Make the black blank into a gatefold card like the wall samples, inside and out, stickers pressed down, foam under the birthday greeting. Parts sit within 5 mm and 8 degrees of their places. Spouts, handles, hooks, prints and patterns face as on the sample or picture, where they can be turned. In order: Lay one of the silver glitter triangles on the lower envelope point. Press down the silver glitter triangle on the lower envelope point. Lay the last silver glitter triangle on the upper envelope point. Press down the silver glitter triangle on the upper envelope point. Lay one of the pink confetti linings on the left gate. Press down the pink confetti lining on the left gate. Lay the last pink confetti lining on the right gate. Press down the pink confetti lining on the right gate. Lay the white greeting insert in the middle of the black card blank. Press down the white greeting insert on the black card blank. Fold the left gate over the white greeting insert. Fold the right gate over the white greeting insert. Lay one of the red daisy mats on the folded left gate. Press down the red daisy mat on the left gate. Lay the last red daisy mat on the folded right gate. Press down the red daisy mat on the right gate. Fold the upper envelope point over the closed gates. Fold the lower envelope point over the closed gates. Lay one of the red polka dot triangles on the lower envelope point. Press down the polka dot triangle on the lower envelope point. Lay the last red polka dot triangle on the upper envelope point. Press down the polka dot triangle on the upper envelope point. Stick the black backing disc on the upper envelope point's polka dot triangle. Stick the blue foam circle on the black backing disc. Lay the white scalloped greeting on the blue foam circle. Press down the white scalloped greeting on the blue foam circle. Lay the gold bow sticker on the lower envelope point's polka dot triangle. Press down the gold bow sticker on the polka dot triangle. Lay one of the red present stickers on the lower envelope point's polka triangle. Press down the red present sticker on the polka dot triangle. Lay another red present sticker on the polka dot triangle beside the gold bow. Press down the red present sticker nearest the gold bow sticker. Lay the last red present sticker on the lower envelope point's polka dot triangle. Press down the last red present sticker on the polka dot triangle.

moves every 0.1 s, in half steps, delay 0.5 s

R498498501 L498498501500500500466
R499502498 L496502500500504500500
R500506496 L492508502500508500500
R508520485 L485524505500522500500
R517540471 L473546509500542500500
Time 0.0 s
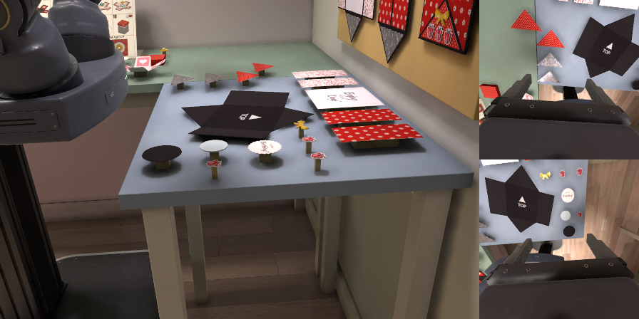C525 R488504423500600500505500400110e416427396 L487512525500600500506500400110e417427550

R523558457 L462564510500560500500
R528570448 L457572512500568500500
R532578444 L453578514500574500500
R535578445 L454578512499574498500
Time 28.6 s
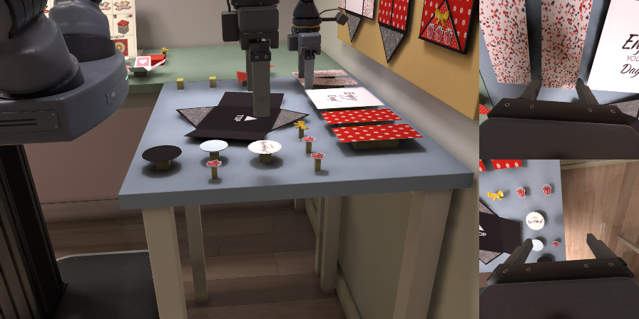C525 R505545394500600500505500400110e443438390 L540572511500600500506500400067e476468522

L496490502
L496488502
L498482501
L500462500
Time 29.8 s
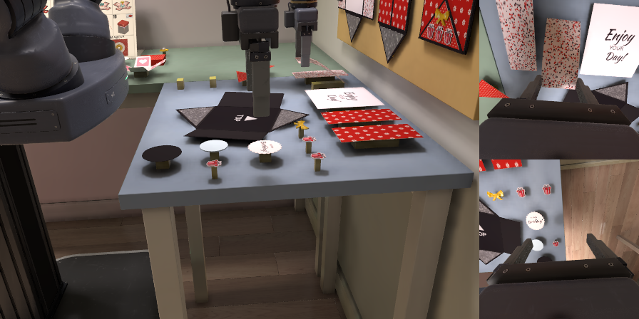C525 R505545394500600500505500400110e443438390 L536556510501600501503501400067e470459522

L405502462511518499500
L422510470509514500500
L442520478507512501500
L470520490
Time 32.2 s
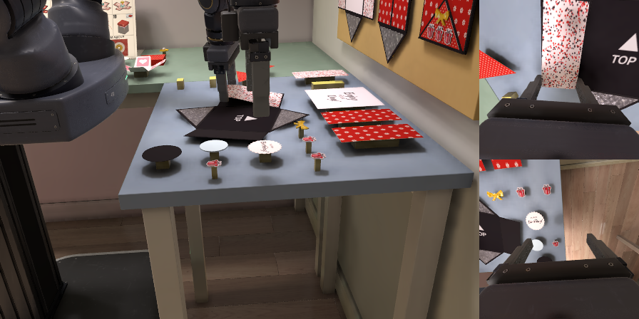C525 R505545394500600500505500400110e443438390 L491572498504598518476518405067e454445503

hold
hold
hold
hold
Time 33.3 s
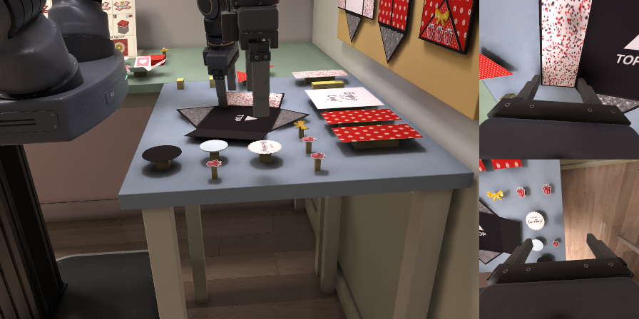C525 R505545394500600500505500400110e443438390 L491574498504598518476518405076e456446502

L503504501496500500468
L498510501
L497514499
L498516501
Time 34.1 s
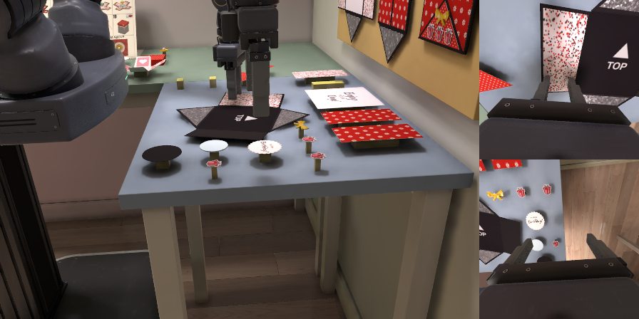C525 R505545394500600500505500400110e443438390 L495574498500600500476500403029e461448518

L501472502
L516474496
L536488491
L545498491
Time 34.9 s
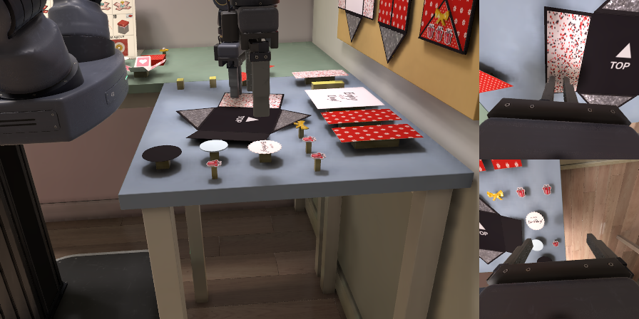C525 R505545394500600500505500400110e443438390 L497573497500600500476500403016e461448518

L498504501
L496488502
L501472502
L519474497
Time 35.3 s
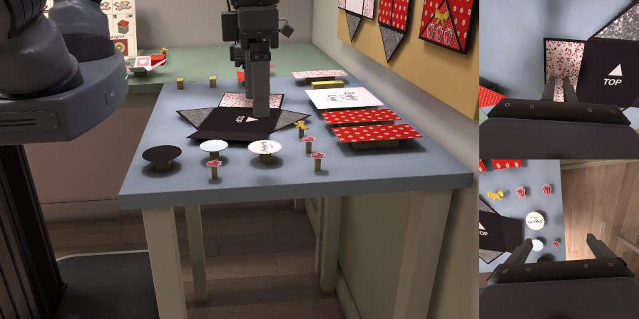C525 R505545394500600500505500400110e443438390 L505575495500600500476500403016e465452517

L536490491
L545498491
L540502491
L526516494
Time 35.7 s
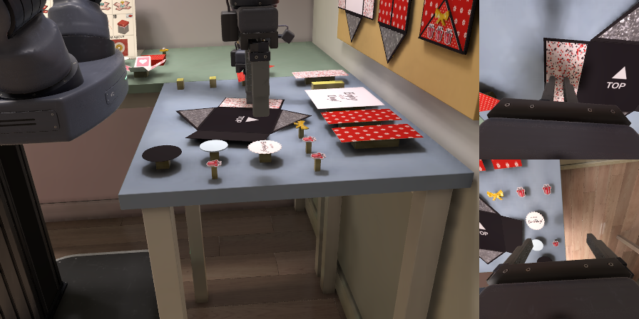C525 R505545394500600500505500400110e443438390 L505576495500600500476500403016e466453517

L508530498
L498522501
hold
hold
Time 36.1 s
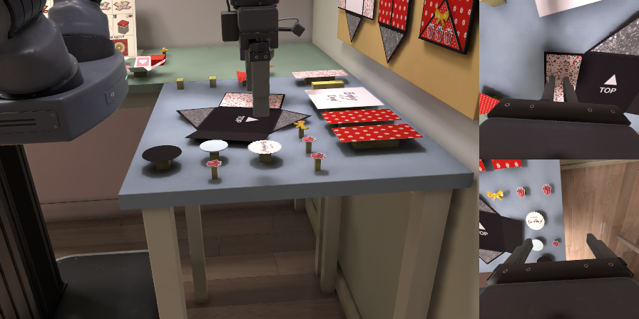C525 R505545394500600500505500400110e443438390 L512573494500600500476500403016e467454517

L496500502
L497490504
L498464505
L503440510500498500540
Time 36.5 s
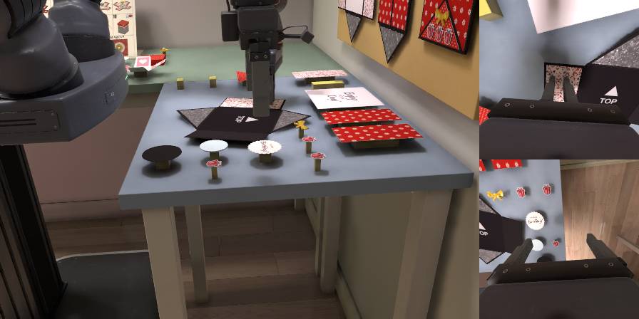C525 R505545394500600500505500400110e443438390 L516577492500600500476500403016e470459516

L516434532500494500540
L531440558500488500540
L540462581500484500540
L545486589500482500540
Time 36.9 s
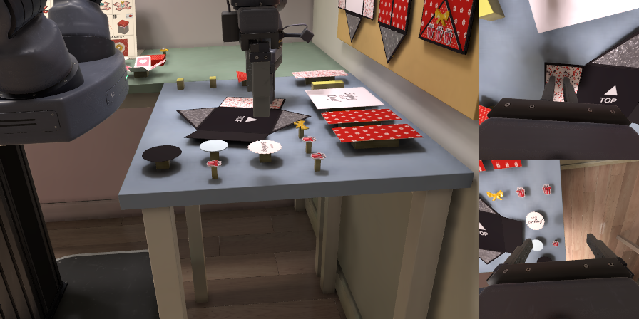C525 R505545394500600500505500400110e443438390 L516575493500600500476500403016e469458516

L546498593500482500540
L548500592500482500531
L549500594500480500500
L543502586500482500500
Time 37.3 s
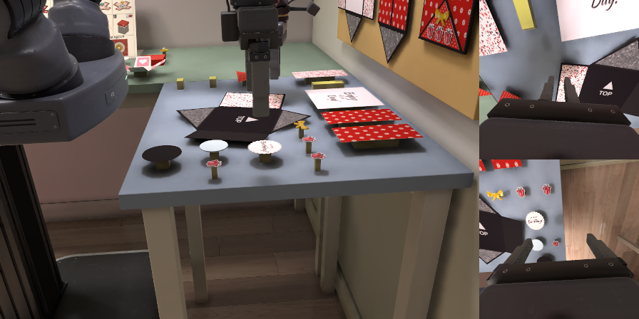C525 R505545394500600500505500400110e443438390 L521562502500600500482500402027e465452522

L532522564499486498500
L519544538499492498500
L507546514
L502536504
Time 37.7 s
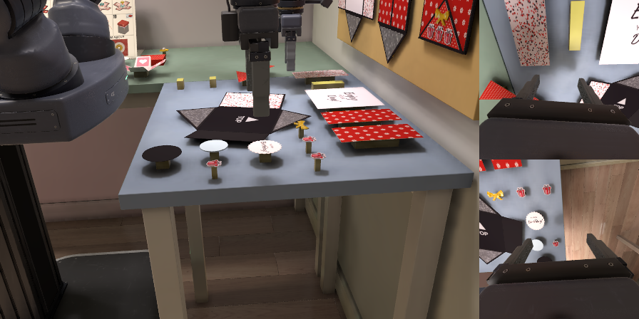C525 R505545394500600500505500400110e443438390 L532562522500600500496500400079e468456531

L497522499
L497512499
L498504501
hold
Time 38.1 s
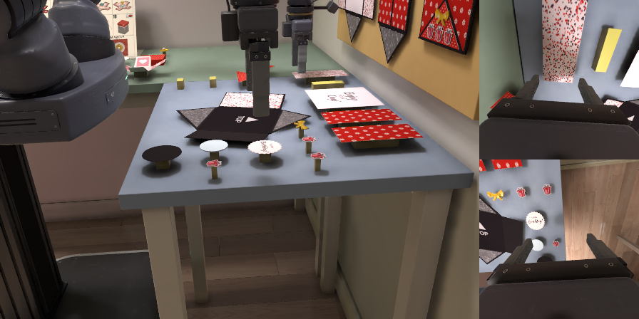C525 R505545394500600500505500400110e443438390 L539568534500600499505499400079e473465537

hold
hold
hold
hold
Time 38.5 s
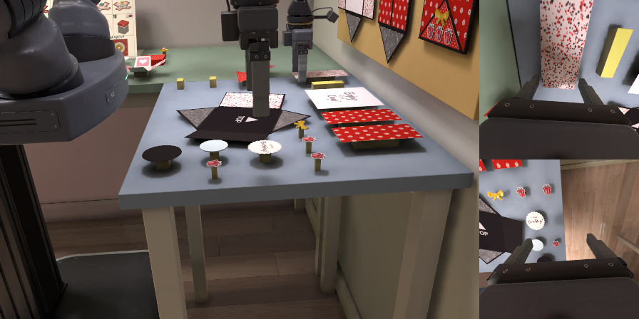C525 R505545394500600500505500400110e443438390 L539573533500600500505500400079e475468537

L497498499
hold
hold
hold
L498500501500500500478
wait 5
L497496499
L495492498
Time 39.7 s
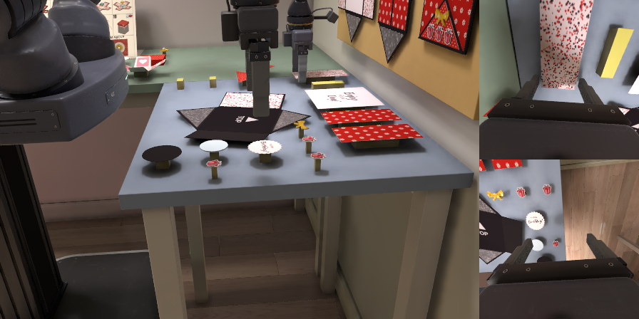C525 R505545394500600500505500400110e443438390 L539573533500600500505500400079e475468537

L495490498
L493494499
hold
L490498498
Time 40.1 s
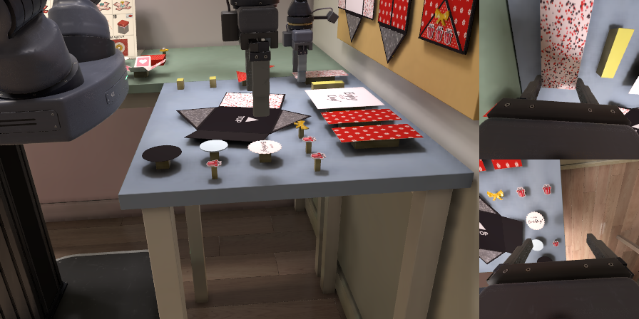C525 R505545394500600500505500400110e443438390 L539573533500600500505500400067e475468537

hold
hold
L498498501
L498496501
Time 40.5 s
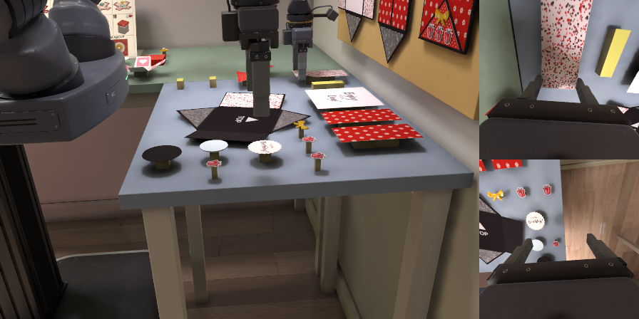C525 R505545394500600500505500400110e443438390 L539572533501600500505500400067e474467537

hold
L496494500
L496492500
L496490500
L496488500
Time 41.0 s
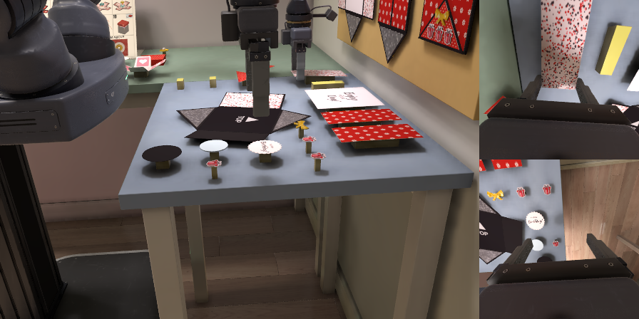C525 R505545394500600500505500400110e443438390 L538572533500600500505500400067e474467537

L498486501
L500474500
L500452500
L495432489
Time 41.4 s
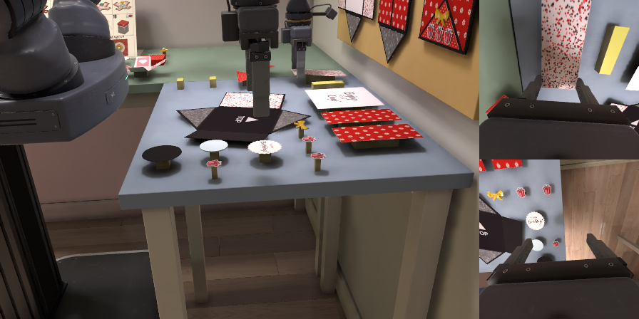C525 R505545394500600500505500400110e443438390 L538571533500600500505500400067e474466537

L486422471498502501500
L470436448496506502500
L456464426496508502500
L449490416496508500500
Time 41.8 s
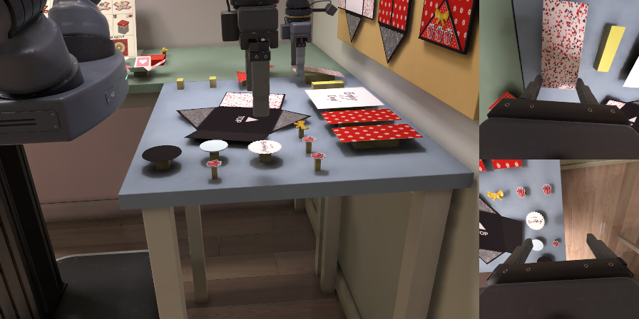C525 R505545394500600500505500400110e443438390 L538567533500600500505500400067e473464537

L445498411494508501500
L444498414494508501500
L446498413494510501500
L445500411496510500500
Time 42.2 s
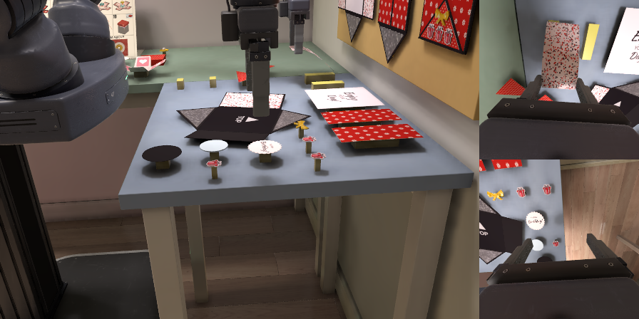C525 R505545394500600500505500400110e443438390 L534553527500600498503498400067e467455535

L445498411496508500500
L446498413494508501500
L445500411494508501500
L445500411494508501500
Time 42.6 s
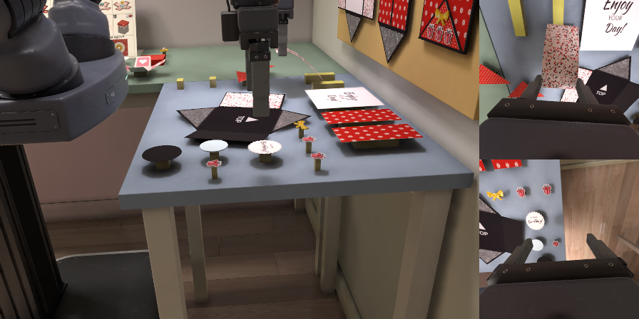C525 R505545394500600500505500400110e443438390 L523551508499600495497495400067e461448529

L445498411494508501500
L446498415494508501500
L443498412494510501500
L446498413496510500500
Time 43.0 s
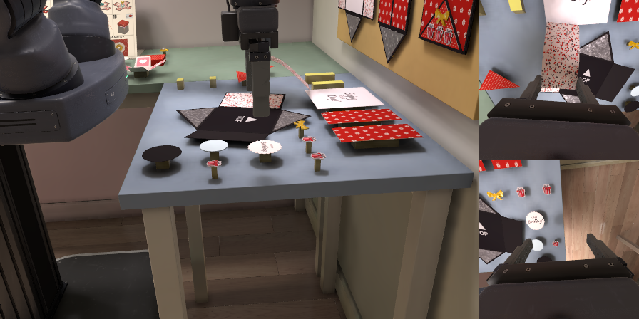C525 R505545394500600500505500400110e443438390 L511551488498600491490491401067e457444522

L446500413496508500500
L452506426494506501500
L462516441496506500500
L475522463497504499500
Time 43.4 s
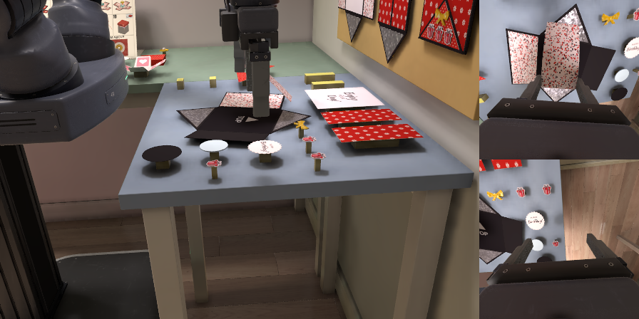C525 R505545394500600500505500400110e443438390 L499551469497599487484487402067e454442514

L488516486497502499500
L496508500
L499502503
hold
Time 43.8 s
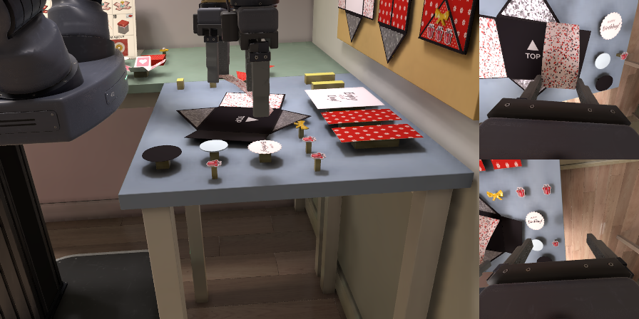C525 R505545394500600500505500400110e443438390 L487552450496599484478483404067e452442505

hold
hold
hold
L499498503
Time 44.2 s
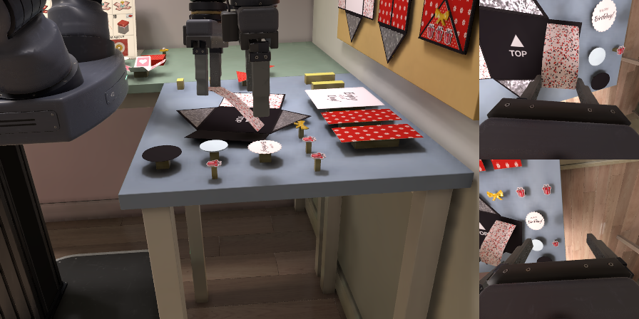C525 R505545394500600500505500400110e443438391 L484556445496598483476482405067e453444501

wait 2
L499498498
L501502493
L496518488500498500500
L488536490
L481546494
L476546496
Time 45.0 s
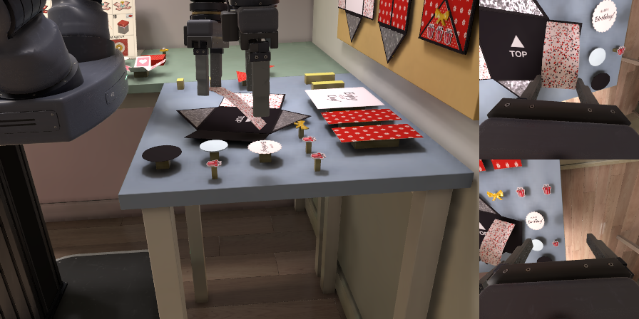C525 R505545394500600500505500400110e443438390 L484556445496598483476482405067e453444501

L477540498
L481536498
L486534498
L488530499
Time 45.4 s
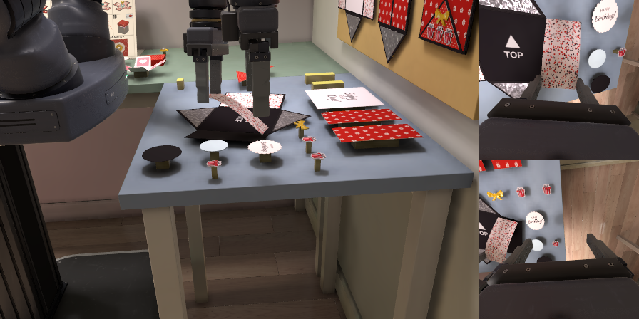C525 R505545394500600500505500400110e443438390 L483560443496598483477482404067e454446498

L493520499
L496510500500500500510
L498502501500500500509
hold
